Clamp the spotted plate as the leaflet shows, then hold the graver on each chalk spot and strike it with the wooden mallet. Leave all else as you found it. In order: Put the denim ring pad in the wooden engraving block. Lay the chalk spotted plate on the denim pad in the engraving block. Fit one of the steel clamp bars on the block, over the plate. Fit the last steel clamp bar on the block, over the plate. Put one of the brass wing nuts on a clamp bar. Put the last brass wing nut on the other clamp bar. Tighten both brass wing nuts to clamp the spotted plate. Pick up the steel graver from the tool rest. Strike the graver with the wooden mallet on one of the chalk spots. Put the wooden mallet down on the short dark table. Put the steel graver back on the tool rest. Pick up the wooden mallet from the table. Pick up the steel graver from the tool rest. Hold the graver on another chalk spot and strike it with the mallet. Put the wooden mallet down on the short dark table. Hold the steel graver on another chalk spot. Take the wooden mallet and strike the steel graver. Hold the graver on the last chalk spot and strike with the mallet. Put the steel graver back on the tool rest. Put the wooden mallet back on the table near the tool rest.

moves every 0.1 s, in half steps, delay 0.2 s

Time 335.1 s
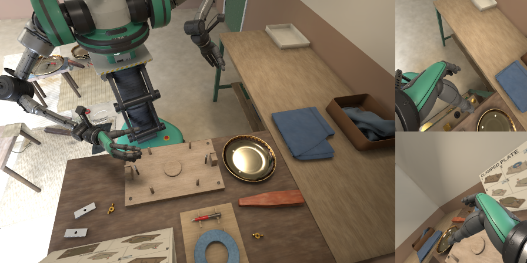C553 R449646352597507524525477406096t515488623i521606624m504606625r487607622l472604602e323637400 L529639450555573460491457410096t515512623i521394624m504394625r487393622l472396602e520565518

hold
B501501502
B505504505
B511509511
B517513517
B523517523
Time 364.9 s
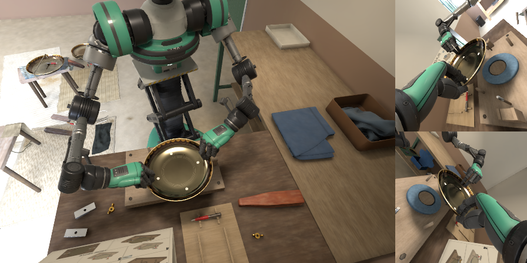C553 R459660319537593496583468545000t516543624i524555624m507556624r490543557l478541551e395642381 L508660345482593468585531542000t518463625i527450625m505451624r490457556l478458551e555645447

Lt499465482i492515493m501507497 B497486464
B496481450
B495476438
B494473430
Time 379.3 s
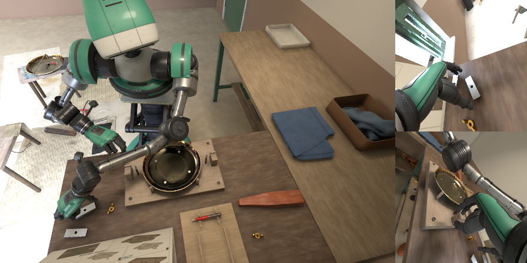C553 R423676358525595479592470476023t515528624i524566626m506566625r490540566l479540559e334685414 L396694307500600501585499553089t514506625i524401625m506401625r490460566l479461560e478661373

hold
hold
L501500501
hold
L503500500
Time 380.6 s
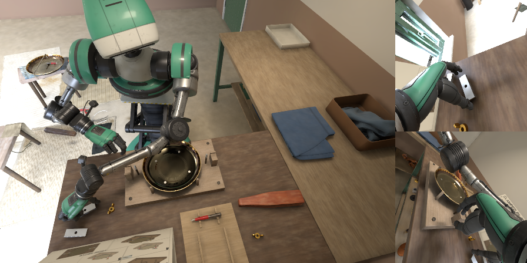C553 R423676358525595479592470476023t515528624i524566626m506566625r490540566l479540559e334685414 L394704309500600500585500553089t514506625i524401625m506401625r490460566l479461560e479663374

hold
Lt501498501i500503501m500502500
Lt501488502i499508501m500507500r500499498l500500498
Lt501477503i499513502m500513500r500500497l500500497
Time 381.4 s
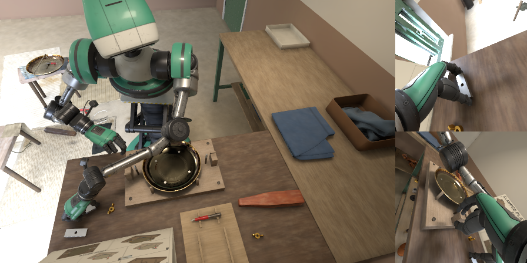C553 R423676359525595479592470476023t515528624i524566626m506566625r490540566l479540559e334685414 L394706309500600500585500553073t515496627i523408626m506408625r491460563l479461557e479664374

L500430500t501477498i500513500m500511499r499500497l500500498
L501414501m500511499l500500498
L499434501
L499472501i499513500m500512499r500499498l500499498
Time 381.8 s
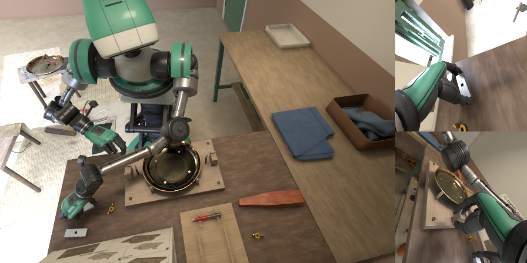C553 R423676358525595479592470476023t515528624i524566626m506566625r490540566l479540559e334685414 L394699309500600500585500553071t515495626i523409626m506409625r490460560l479460555e480661373

hold
hold
L536468516500502500500t501476499m500511499r500499499l500499499
L574440533499504501500e584502496
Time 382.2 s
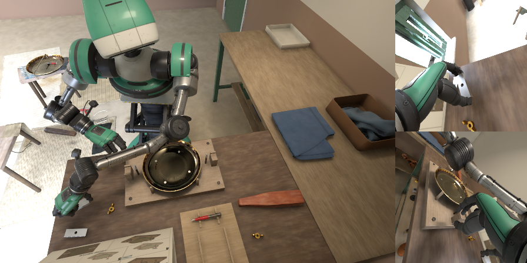C553 R423676358525595479592470476023t515528624i524566626m506566625r490540566l479540559e334685414 L394691309500600500585500553070t515496626i524410626m506410625r490459558l479460552e479658372

L599430542499506501500e606504500
L603440547500508500500r500499499l500499499e600504508
L604448548500508500500e597508517
R497498497t500497500i500503500m500503500 L606450549500510500500e595504524
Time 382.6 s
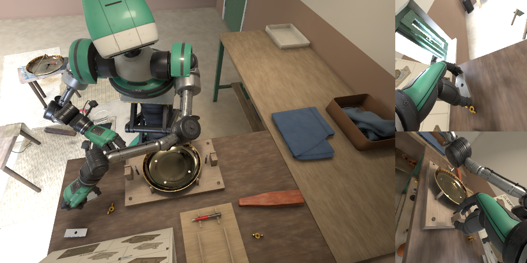C553 R423676358525595479592470476023t515528624i524566626m506566625r490540566l479540559e334685414 L406682313499600499586501551070t515496626i524410626m507410625r490459557l478459551e493659372

R490490477500498503500t500491500i500508500m500508500 L608458550500510500500e594502531
R482482454498496504500t500486500i500514500m500513500 L611462550501510499500e592500535
R476486438498494507500t500483500i500517500m500516500 L611464550503510500500
R474498437498492510500t500482500i500518499m500518500 L611470550503510500500
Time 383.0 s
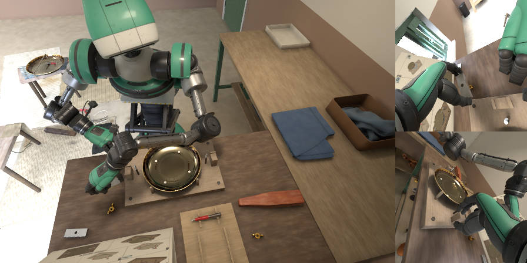C553 R422676357525595479593471476029t515525624i524569626m506569625r490540566l479540559e334684413 L427672323499600498589502546071t515496626i524410626m507410625r490458556l478458551e512660376

R476504435497490511500t500482500i500517499m500518500 L613470551500510500500
R474510437497490511500t500485500i500514500m500515500 L614474553500512500500
R474514437495490513500 L614478553500512500500
R476516438495490513500 L614482550501512501500
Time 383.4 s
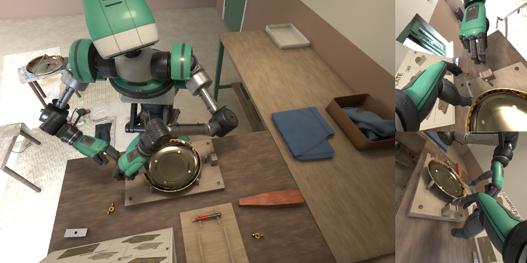C553 R417675344520596479595476482071t515504624i524590625m506590626r490540566l479540559e336681405 L450666332498600498592503540071t515496626i524410626m507410625r490458556l478458551e530660386

R476518438497490511500 L615486551500510500500
R474522440497492511500 L615490551500510500500
R474522440495492510500 L617496553500512500500
R477522442495492510500 L613502551501512501500e562440611
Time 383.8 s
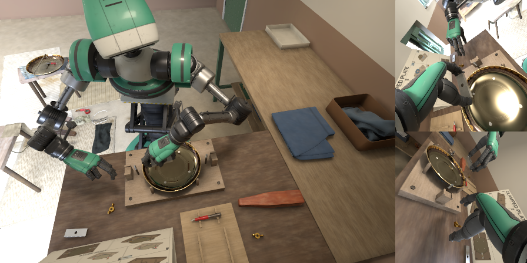C553 R412678331514597479598484489089t515495624i524599626m506599625r490540566l479540559e339677399 L473662342497600497594504533071t515496626i524410626m507410625r490458556l478458551e547658402

R482516454497494508500 L589506540500510500500e547430598
R486512467497494506500 L565508529501506499500e532418579
R487510474498496504500e506496495 L549510523501506499500e521378573
R488512475498498504500 L544512522501506499500
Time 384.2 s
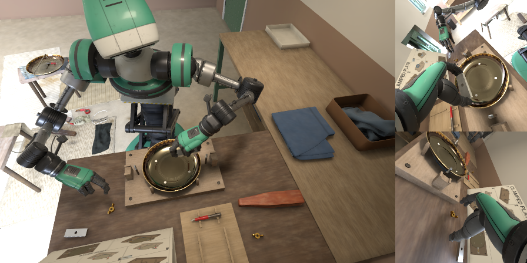C553 R407683319509597477599490495089t515495624i524599626m506599625r490540566l479540559e342674393 L494663352496600496596505526070t515496626i524410626m507410625r490458556l478458551e559647423

R488508470498496504500 L547522522500506500500
R482516457498494507500 L560550524
R477522445497494508500 L557566523500502500500
R476524438497494508500 L535546514
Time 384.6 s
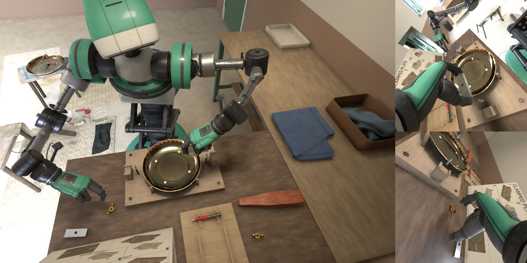C553 R405685314507597477600493498089t515495624i524599626m506599625r490540566l479540559e344672391 L504666356496600497598505522070t515496626i524410626m507410625r490458556l478458551e561622437

R476522438498494507500
R474520440497496506500 Lt502475499m499511499r499499500
R474520440498498504500
R473518438497498503500
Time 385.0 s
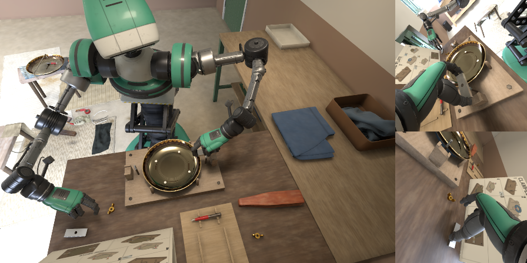C553 R399690300502597476600499503089t515495624i524599626m506599625r490540566l479540559e352665383 L511675359495600497598505521070t515496626i524410626m507410625r490458556l478458551e560617442

R478514447
R486508470
hold
hold
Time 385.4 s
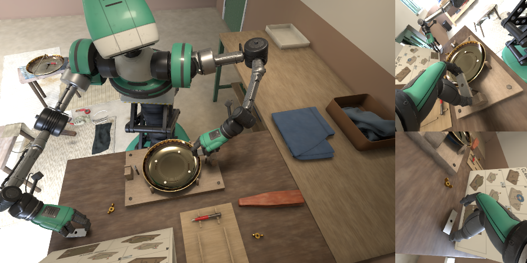C553 R394694288501597475600500505089t515495624i524599626m506599625r490540566l479540559e359657377 L511675359496600497598505521070t516496626i523410626m506410625r489457556l478458551e560617442

hold
hold
R501524501
R501548501
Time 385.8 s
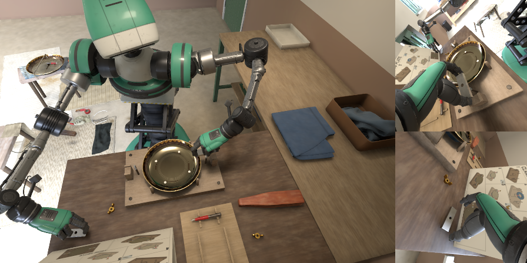C553 R394694288501597474600500505089t515495624i524599626m506599625r490540566l479540559e359657377 L511675359496600497598505521070t516496626i523410626m506410625r489457556l478458551e560617442

R500554503
R501538501
R501520501
Lt500475499
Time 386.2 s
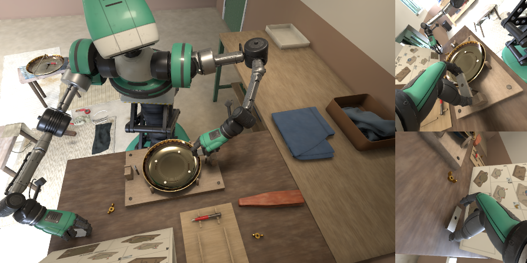C553 R394701288501597475600500505089t515495624i524599626m506599625r490540566l479540559e360660378 L511675359496600497598505521070t516496626i523410626m506410625r489457556l478458551e560617442

R499500501
Rt500503500i500498500m500498500
Rt500505500i500496500m500495500
Rt500505500
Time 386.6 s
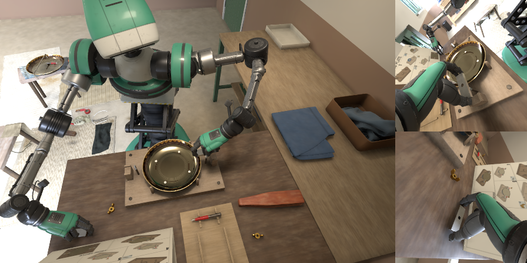C553 R394704288501597474600500504089t515495624i524599626m506599625r490540566l479540559e360661378 L511675359496600497598505521070t515495626i523410626m506410625r489457556l478458551e560617442

Rt500505500i500497500m500495500
Rt500505500i500497500m500495500
Rt500505500i500497500m500495500
Rt499500500i500497500m500495500
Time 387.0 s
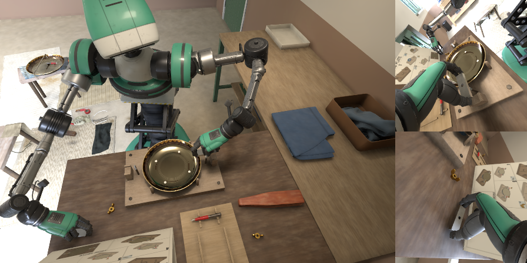C553 R394704288501597474600500504077t515502624i524594626m506592625r490540566l479540559e360661378 L511675359496600497598505521070t515495626i523410626m506410625r489457556l478458551e560617442

Ri500496500m500500499
hold
Ri500496500m500501500
Ri500501500
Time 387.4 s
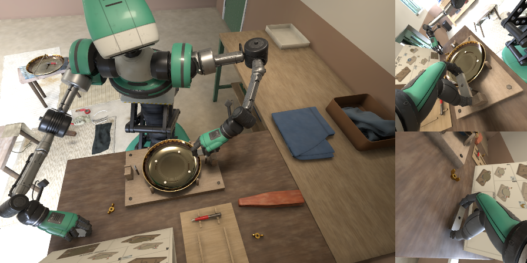C553 R394704288501597474600500504075t515501624i524591626m506591625r490540566l479540559e360661378 L511675359496600497598505521070t515495626i523410626m506410625r489457556l478458551e560617442

Rt501511500i500496500m500494500r500500499l500500499
Rt501523499i499491500m500488499r500500497l500500497
Rt502531498i499485500m500485498
R500496500t501529498i499485500r500500497
R500480500t501530497i499483500m500483498r500500497l501501498
R500458500l501501498
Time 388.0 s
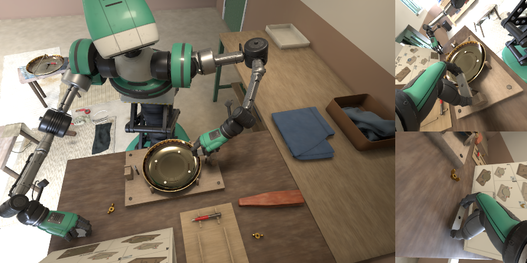C553 R394704288501597474600500504071t515504624i523590625m506590625r490540563l479540557e360661378 L511675359496600497598505521070t515495626i523410626m506410625r489457556l478458551e560617442

R500428500r500500497l501501498
R500414500t501531497i499484499r500500497l500500498
R500436500i499482499m499488498l500500498
Rr500501497l500500498
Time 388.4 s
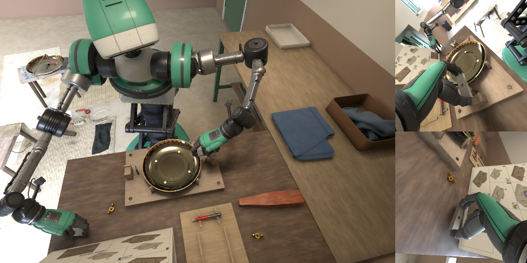C553 R394694288501597474600500505068t515505625i524590626m507586625r490540560l479541554e359657377 L511675359496600497598505521070t515495626i523410626m506410625r489457556l478458551e560617442

hold
R500498500
Rt503530496r499501499l500501499
hold
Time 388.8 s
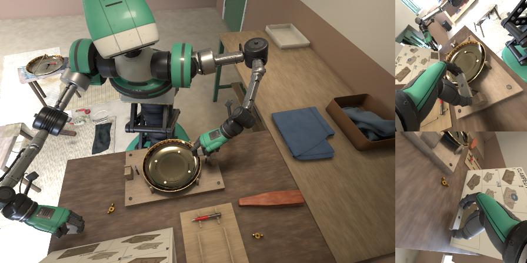C553 R394689288501597474600500504068t514505625i524590626m506586625r490541557l479541552e359656377 L511675359496600497598505521070t515495626i523410626m506410625r489457556l478458551e560617442

R500496503
R500496503r500502499
hold
hold
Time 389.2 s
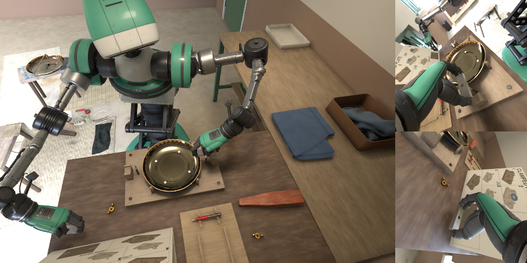C553 R394689288501597474600500505068t515505624i524590626m506586625r490542556l478542551e359656377 L511675359496600497598505521070t515495626i523410626m506410625r489457556l478458551e560617442

R522458526499498499500
R545420554496496498500e465518518
R565410579492494497500e459526524
R571428589492492497500
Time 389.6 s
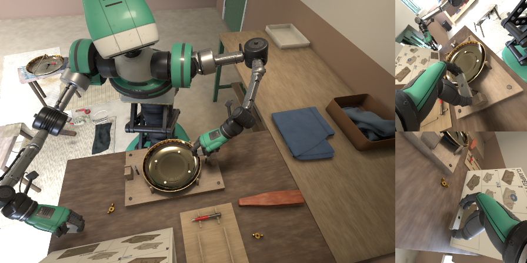C553 R397684291502596474600500505068t515505624i524590626m506586625r490543556l478542551e356658378 L511675359496600497598505521070t515495626i523410626m506410625r489457556l478458551e560617442

R578446596492490494500
R581456599490490493500
R584470602489490494500
R585480604489490494500
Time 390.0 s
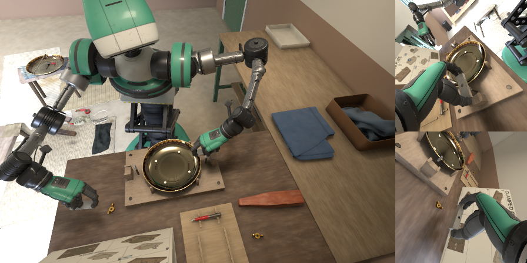C553 R409671307505595468599498510068t515505624i524590626m506586625r490543556l478542551e351663382 L511675359496600497598505521070t515495626i523410626m506410625r489457556l478458551e560617442

R586492605490488495500
R586502605490490495500
R584520602493492495500
R576532594496494496500
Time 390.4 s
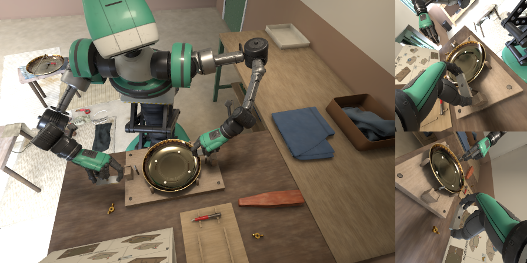C553 R429667330511591460598496518068t515505624i524590626m506586625r490543556l478542551e351672387 L511675359496600497598505521070t515495626i523410626m506410625r489457556l478458551e560617442

R547524560497496497500
R517508525
hold
hold
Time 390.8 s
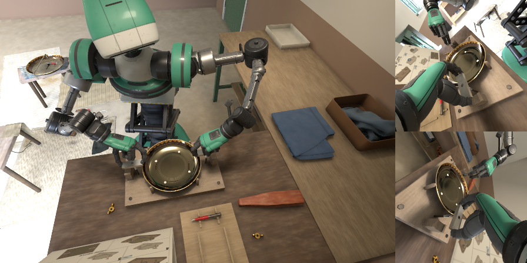C553 R441672344514589458598495521068t516505624i524590626m506586625r490543556l478542551e352677390 L511675359496600497598505521070t515495626i523410626m506410625r489457556l478458551e560617442

R500498500
hold
hold
R500500500
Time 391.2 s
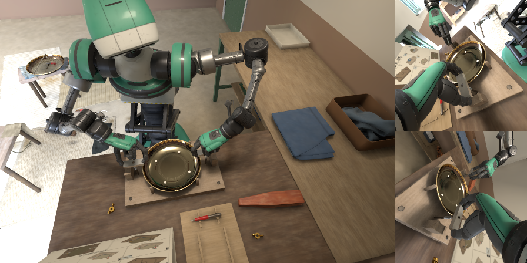C553 R441672345514589458597495522068t516505624i524590626m506586625r490543556l478542551e352677390 L511675359496600497598505521070t515495626i523410626m506410625r489457556l478458551e560617442

hold
hold
hold
R497508503500500503500 L501506501499502501500
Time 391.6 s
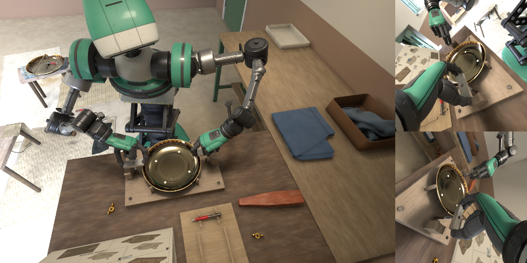C553 R442672345514589458597495522068t516505624i524590626m506586625r490543556l478542551e352677390 L511675359496600497598505521070t515495626i523410626m506410625r489457556l478458551e560617442

R496516504498500504500 L503514500
R497518503 L503516500
R499514501 L500512500
R499510501t501530497i498482499m500488499 L499510501
R499508501 L499508501
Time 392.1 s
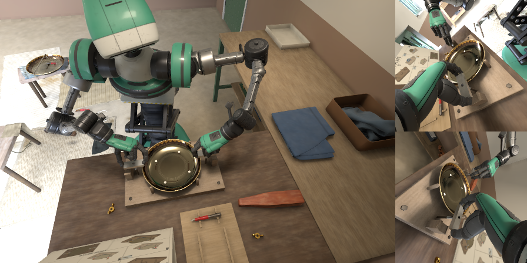C553 R441675345513589457598496522068t516505624i524590626m506586625r490543556l478542551e352678391 L512677359495600497598506520070t515495626i523410626m506410625r489457556l478458551e560618442

R500504500 L500504500
R500502500
hold
hold
